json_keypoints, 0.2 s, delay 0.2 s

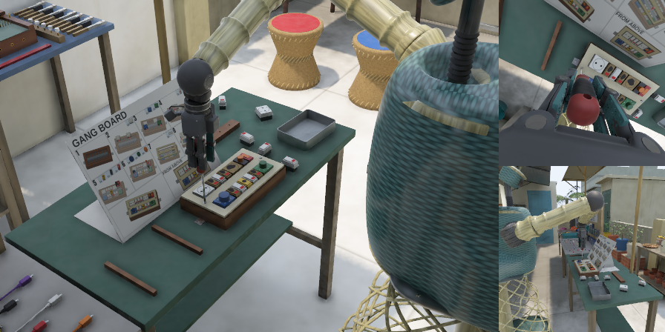R 622 75 999, 0 0 -100, 8 -100 0, 29. Base. Camera -111 1146 1905, 39 -71 -59, -88 -47 -2
{"arm": {"points": [621.6, 74.5, 1118.7, 619.9, 99.5, 998.7, 623.7, 50.3, 998.6]}, "base": [0.0, 0.0, 0.000]}

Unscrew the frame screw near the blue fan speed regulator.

{"arm": {"points": [620.9, 72.7, 1117.5, 612.8, 78.8, 997.5, 628.7, 66.7, 997.4]}}
